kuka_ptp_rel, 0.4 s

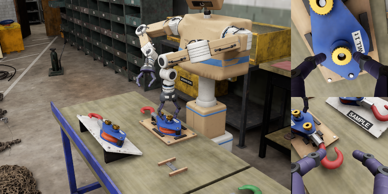R joints 59 70 -100 140 -2 -32 154, 339 -161 171, 55 61 -57, 74 -67 0, 46, tips 0 -31 146, 0 31 147. L joints 92 14 -111 98 -69 -1 157, 360 141 89, 0 0 -100, -96 27 0, 47, tips 0 32 146, 0 -31 147. Torso joints 615. Base. Camera 1146 1408 807, -42 -82 -37, -88 47 -4

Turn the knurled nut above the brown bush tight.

R: PTP_REL {A1 0.06, A2 0.02, A3 0.01, A4 -0.14, A5 -0.07, A6 0.18, A7 0.10}
R: GRIP(45.5)
L: PTP_REL {A1 0.03, A2 -1.40, A3 -0.75, A4 -9.23, A5 0.63, A6 3.35, A7 -7.23}
L: GRIP(37.2)
